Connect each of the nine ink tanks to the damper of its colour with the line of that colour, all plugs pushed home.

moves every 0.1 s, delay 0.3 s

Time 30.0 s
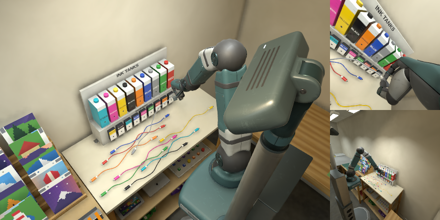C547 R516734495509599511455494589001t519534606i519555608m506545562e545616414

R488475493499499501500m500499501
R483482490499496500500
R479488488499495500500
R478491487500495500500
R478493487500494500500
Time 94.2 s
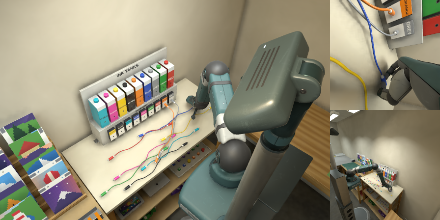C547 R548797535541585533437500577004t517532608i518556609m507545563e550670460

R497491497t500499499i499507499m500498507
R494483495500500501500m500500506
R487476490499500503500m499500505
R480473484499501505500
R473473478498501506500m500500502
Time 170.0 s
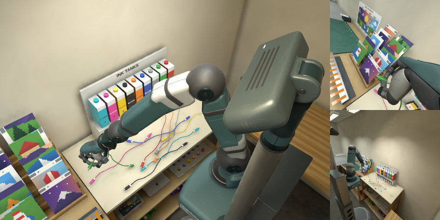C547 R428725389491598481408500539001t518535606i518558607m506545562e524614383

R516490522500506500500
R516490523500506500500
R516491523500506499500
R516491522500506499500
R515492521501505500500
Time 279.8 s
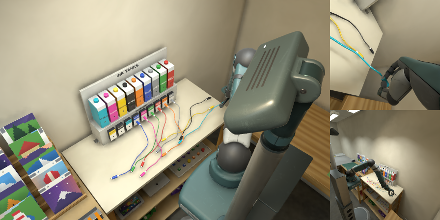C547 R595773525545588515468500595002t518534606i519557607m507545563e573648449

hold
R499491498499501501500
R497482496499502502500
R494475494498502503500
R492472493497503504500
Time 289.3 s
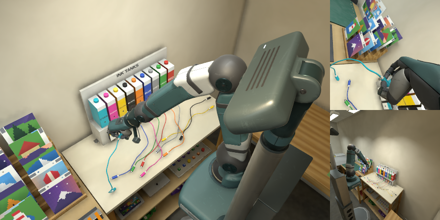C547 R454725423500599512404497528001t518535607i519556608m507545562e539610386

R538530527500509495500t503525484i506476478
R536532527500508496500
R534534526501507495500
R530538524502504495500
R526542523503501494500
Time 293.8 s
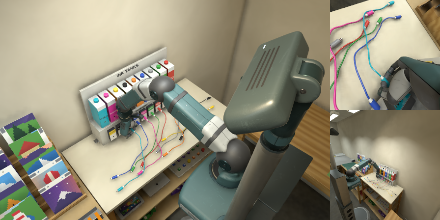C547 R457788480537580547445560442002t518534607i519556607m507546562e496667433

R498498502t501513495i504485489m500499501
R498497502t501516493i504483487
R499497502t501519490i505481484
R499497502t501521488i505479482
R498496502t502523486i506477480
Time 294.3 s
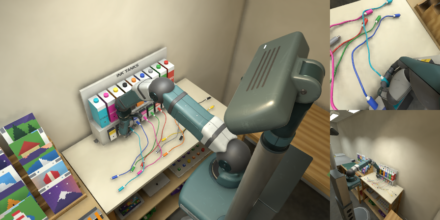C547 R456789482537580547446560442002t518534607i519556607m507546562e496668433

R498496502t502525484i506476478
R499498502501499501500
R500500502
R499500502502498502500
R498501502503497503500
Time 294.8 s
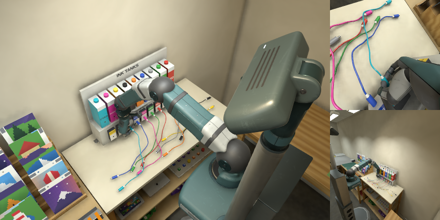C547 R455787483537580547446560442001t518535606i519556607m507545563e496668433

R498500502504496504500
R499498503504496504500
R498498504504496503500
R497498504504496503500
hold
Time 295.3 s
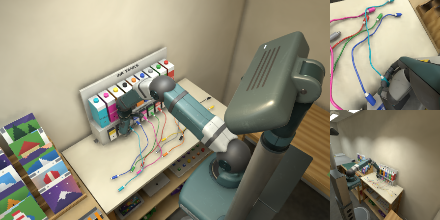C547 R455787483532579553446560442000t518535606i519556607m507545563e497665433

R497498502501499501500
hold
hold
R499499500t502519490i505480484
R501500498500500500500t500507497i501492495
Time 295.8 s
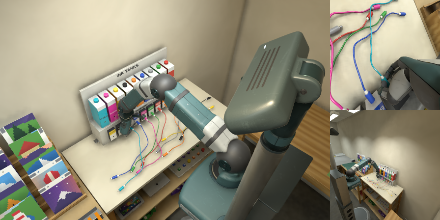C547 R455787484526578557447561441000t518535606i519556607m507545563e497664433

Rt500499500i500501500
R501500498t500497500i500503500
R503500496501502501500t500496501i500504500
R505500493502504503500
R506499493502504504500t500498500
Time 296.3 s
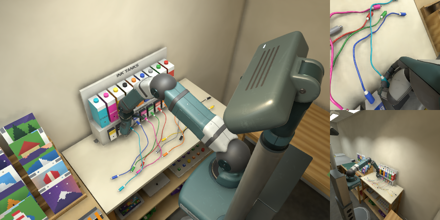C547 R455787484526578558447561441002t517534606i518557608m507545563e497663432

R505500493502504504500t501501499i500502500m500499503
R503500496501503502500m500499507
Rt500501500m499499508
Rm499499507
Ri499500500m500500505
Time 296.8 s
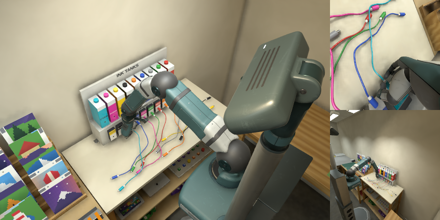C547 R457787481525577558440560447007t517531607i518561608m507545563e498659431

Rt500505500i500495500
Rm500501502
Ri501495500
Ri501495500
Rt500501500i501495500
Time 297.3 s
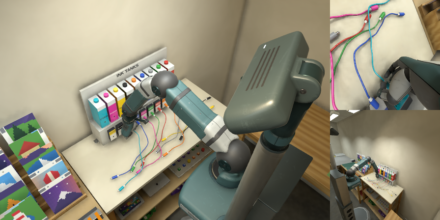C547 R457787480525577558439560447005t518532607i518561608m506543573e498659431

Rt500501500i500495500
Rt500498499i500499499
Rt500502498i500496498m500500498
Rt501504498i501495498m500500497
Ri501495498m500500497
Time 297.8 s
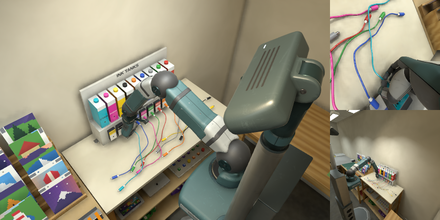C547 R457787480525577558439560447000t518537607i519554608m506544574e498659431

Rt501505498m500500497
Rt500506498i501494497m500500497
Rt500507497i501494496m500500497
Ri501493496m500500497
Rt500508496i501492495m500500497
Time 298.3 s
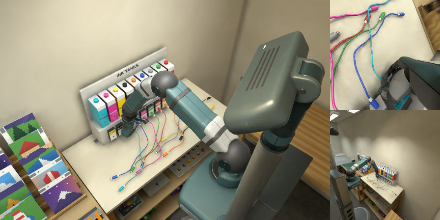C547 R457787480525577558439560447000t518536606i519553608m506544571e498659431

Rt501508496m500500497
Rt501509496i502491495m500500497
R499499501t501510495i502491494
R498499502i502490494
R497499503t501511494i502490493m500500501
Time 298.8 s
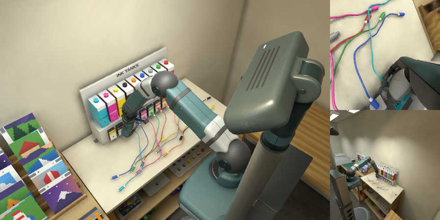C547 R457787480526577558439560447000t518537606i519552608m506544566e498659431

R496499505i502489493
R494498506t501512494
R494498506t501512493i502488492
R493498508
R492498509
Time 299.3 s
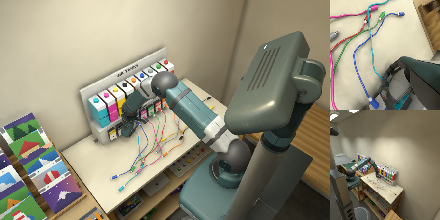C547 R457787481526577558440560447000t518538606i520552608m506544565e498659431

R490497510t501513493i503487492m500500499
R489497511
Rt500514492i503486490m500501499
R491497510
Rt499515492i503485489m500501499
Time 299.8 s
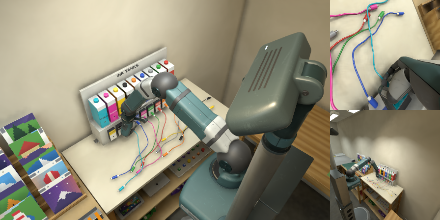C547 R456787481526577558440560447000t520538606i519552608m506544565e498661432

hold
R492497508m500500499
R497498503t498509495i502491493m500499502
R502499499t497498500i500504497m500499506
R502499498t496490501i498513499m500497507
Rt496488502i498514500m500499507
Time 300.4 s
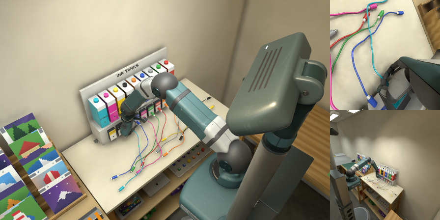C547 R456787482526577558440560447000t521538605i520552609m506545564e498661432

R501500499t498489502i498512501m500500505
R501499499t499495500i499505500m500501504
R500491497t500499500i500501500
R501482494501500501500i500499500
R508474497501503502500
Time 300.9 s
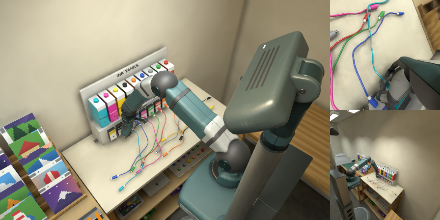C547 R456787481525577558439560447014t517527607i517567608m506543573e498659431

R517471502501507503500
R525474510502511505500
R532480517502514505500
R535485520502515505500
R536489522503516506500
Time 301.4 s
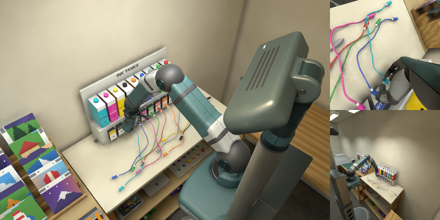C547 R461775480526577558434558453014t517526607i517567608m506543574e503649428

R536492523503516506500
R537494523503516506500
R537496524503516506500
R537497524503516505500
R538499524503516505500
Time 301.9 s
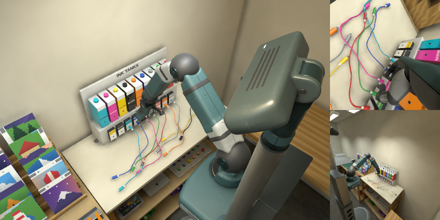C547 R480768491535577553417552478014t517526607i517567608m506543574e515640431

R539500525504516506500
R539501525504516506500
R538503525504516506500
R539504525504516506500
R540504525504515505500
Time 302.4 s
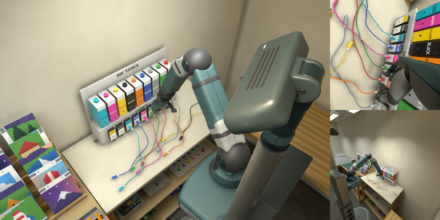C547 R501768504541579546410542508014t517526607i517567608m506543574e526639437

R540505525505515505500
R540506526505516506500
R540507526505516506500
R541509526506515506500
R542510526506515506500
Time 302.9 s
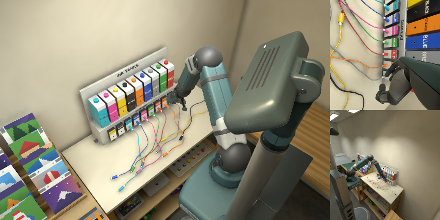C547 R522770517546580539413531538014t517526607i517567608m506543574e536642443

R542512526506515506500
R541514527506514506500
R541516527506514506500
R541519526506513505500
R538521524506512505500
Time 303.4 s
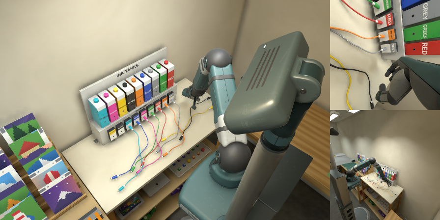C547 R544776531547582534426516565014t517526607i517567608m506543574e547649451

R531521519506510504500
R522520513504507503500
R512516508503504502500
R506512504
hold
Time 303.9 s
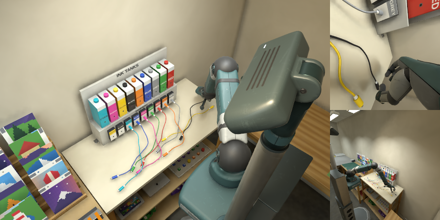C547 R564787543546583531441502581014t517526607i517567608m506543574e557664459

hold
R500500499
hold
R500500500
R500500502499501501500
R501501504
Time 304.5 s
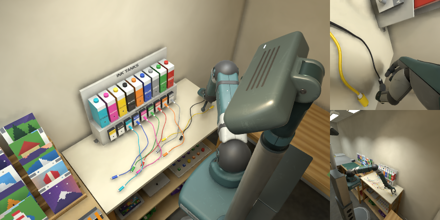C547 R566791544546583532443500582014t517526607i517567608m506543574e559670460

R502502505499502502500
R503502506499503503500
R503502506498503503500
R502502507498503502500
R502502506499503502500
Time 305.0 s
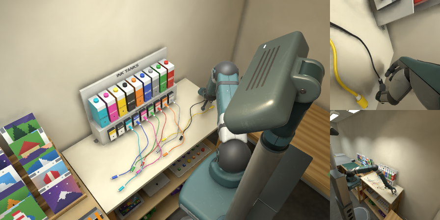C547 R567792546545584529445500584014t517526607i517567608m506543574e560671461

R502502506499502502500
R502502505499502502500
R502502504499502502500
R501502503
R501501502499501501500
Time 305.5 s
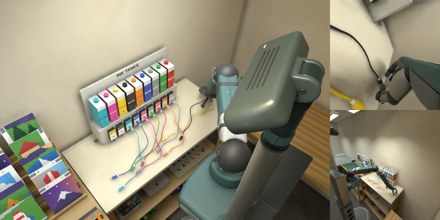C547 R568793549542587525450500586014t517526607i517567608m506543574e560674461

R501501501
hold
R500500501
R500501501
R501504501
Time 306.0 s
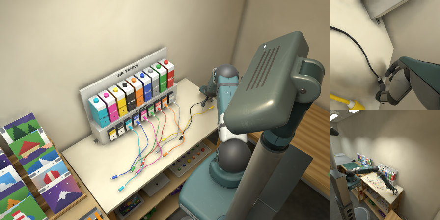C547 R569794550541588522452501588014t517526607i517567608m506543574e561676462

R503507501500501500500
R504508501
R503508502
R502507502
R501505500
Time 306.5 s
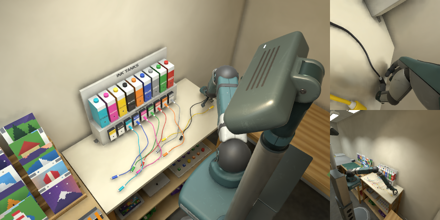C547 R569796551541588522452500588014t517526607i517567608m506543574e561677462

R501503500
hold
hold
Rt501505500i500496501
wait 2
Ri500495500
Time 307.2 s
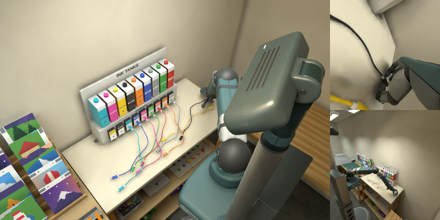C547 R570798552541588522452500588014t517526606i517567607m506543574e562680463

Rt500502500
Ri500495500
Rt500502500i500496501
Rt500503500i500496501
Ri500496501
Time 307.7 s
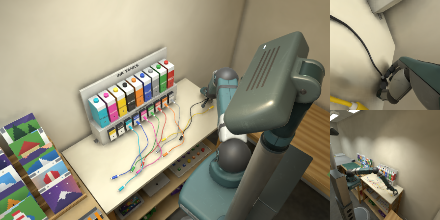C547 R570798552541588522452500588006t517532606i518562607m506543574e562680463

Rt500501499i500498499
R501504498t501505497i501494497m500500497
Rt502510494i502490494
Rt502511494m500500497
Rt501512494i502488494m500500497
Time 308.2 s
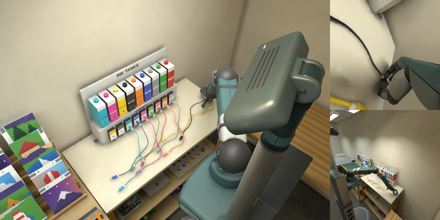C547 R570798552541588522452500588003t517534607i518558608m506543574e562680463

Rm500500497
Rm500500497
Rm500500497
hold
Rm500500497
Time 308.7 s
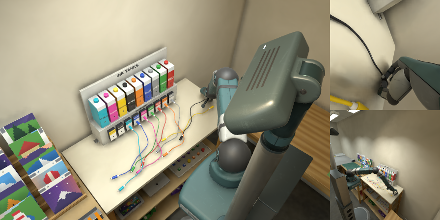C547 R570798552541588522453500588002t518535606i518558607m507544569e562680463

hold
Rm500500497
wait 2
R501501499m500501499
R501498499
R501494499
R500489500t501508496i502491495m500501499
R500486499t501504498i501494497
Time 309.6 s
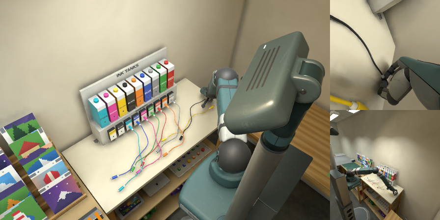C547 R570798552541588522453500588002t518535606i518558607m507544563e562680463

R500484500
R500485500t500504498
R500488500i501495497
R500493500
hold
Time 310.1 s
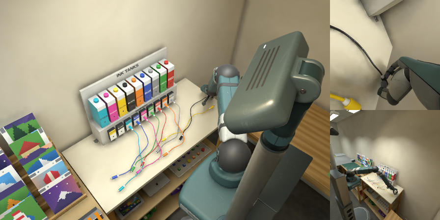C547 R570792552542588522452500588003t518534606i519558607m507545562e562675462

hold
hold
R500489499500501501500t501508496i502492495m500499501
R499477498t501511494i502489493
R498468496500501502500t501512494i502488493m500500501
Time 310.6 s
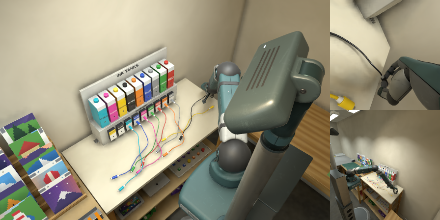C547 R570789552542588522452500588003t518534606i519558607m507545562e562672461

R496463494499502502500
R495458492499502503500t501514493i503486492
R494455489499502503500
R493454487498502503500m500500499
R492454485498502503500t502517491i503484490
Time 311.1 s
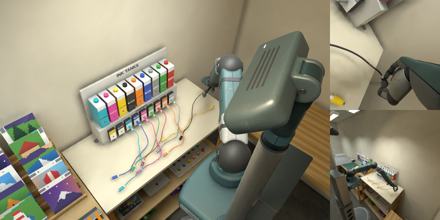C547 R569774550539590521455499589002t518534606i518558608m507545563e561661457

R490456482498502503500t502519489i504482487
R488459479498502504500t503522487i505480485
R485462476498502504500t504524484i505478482
R483465472498501504500t504526482i505476480
R482468469498501504500i506476480
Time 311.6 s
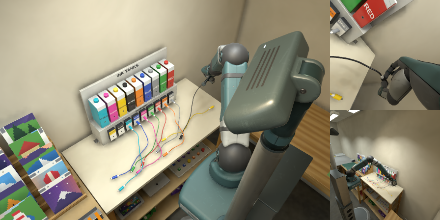C547 R564749541535592518458499591002t517535606i519557608m507545562e559640445

R480470468498500504500
R479472467498500503500
R479473467498500503500
R478473466498499503500
R477475465498499503500
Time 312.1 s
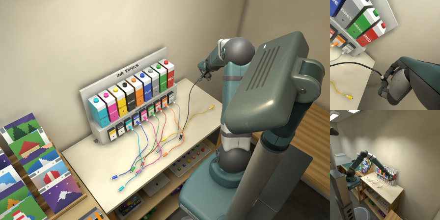C547 R554731525528595515460498592002t517535606i519558608m507545562e556623428

R478476463498498503500
R480478461498497502500
R485480460498497501500
R490482460499498501500
R494486462499498501500
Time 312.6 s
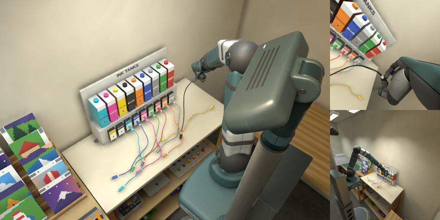C547 R542717505523596513457498590002t517535606i519558608m507545562e553612407

R496489466
R498492473499499500500
R498493479499499500500
R490486486499497500500t504524484i505477481
R480480492500494500500t504521487i505480484m500501499
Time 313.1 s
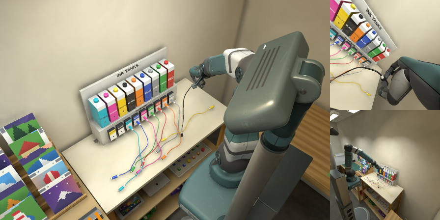C547 R538709485521597513454498589002t517535606i519558608m507545562e555608384

R475481495500493500500t503517490i504483487m500501498
R473486495499493500500t502513493i503486491
R471490495499493501500t501512494i503487492m500499500
R467493494500492501500
R459495491500490501500
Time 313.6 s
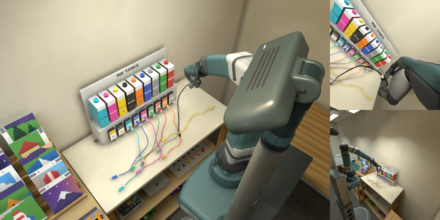C547 R530701479520597514446499584002t518535606i518557608m507546561e557608374

R451497489500488501500t501513493i503487491m500500501
R448499488499487501500t501516492i503484489
R447499487499487501500t502518490i504482487
R446500486500488501500t502520488i504480485
R445500485500488501500t503522485i505478482
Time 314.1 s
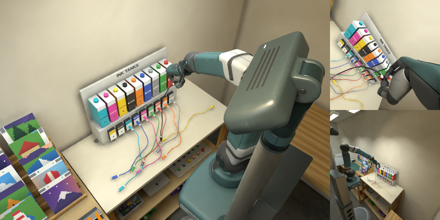C547 R509698475517597518432499573001t518535606i518557608m507545562e558608375

R446500485499488501500t503525483i505476480
R446501484499489501500
R446501484500489502500t503524485
R446500483500490502500
R447500483499490501500
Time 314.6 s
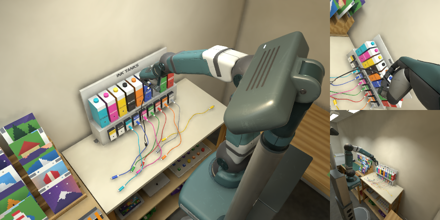C547 R481698469512597520417499556000t518536605i519557607m507545562e553608383

R447500483499490501500
R447501482499491501500
R448500481499492501500
R448500481500492501500
R448500482500492501500
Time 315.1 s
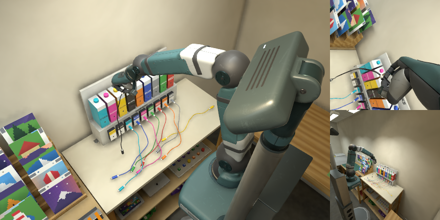C547 R453698461507598521408499539000t518536605i519557608m507545562e542610391

R449501482500493501500
R451501482500493501500
R458504483500494501500
R466508486500496501500
R471512489499497501500
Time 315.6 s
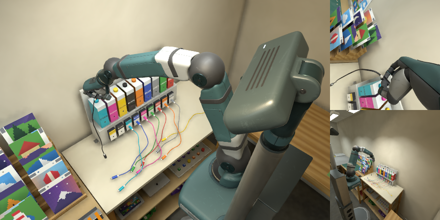C547 R426698452504598521403498525000t518536605i519557608m507545562e526615396

R474515490500497501500t502520488i505479482
R475516490500497501500t502516491i504481486m500501499
R478514491500498501500t501512494i503485489m500501498
R486509494t501509496i503487491m500500499
hold
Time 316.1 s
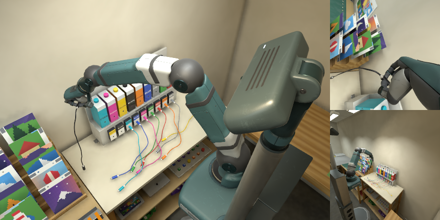C547 R408703446502598520402498518000t518536605i519557608m507545562e513622399

hold
R501499499500500500500m500500501
hold
hold
hold
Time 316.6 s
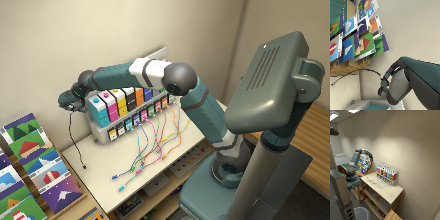C547 R403707444500598520401497516001t518535606i518557608m507545561e508625399

hold
hold
hold
hold
hold
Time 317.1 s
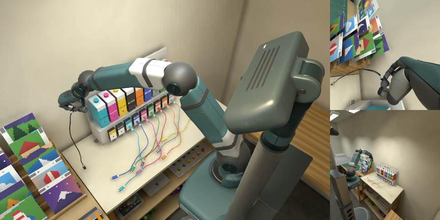C547 R403707444501598520401497516001t518535606i518557608m507546562e508625399

hold
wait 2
R500504501
R499507501
R499508501
R499508501
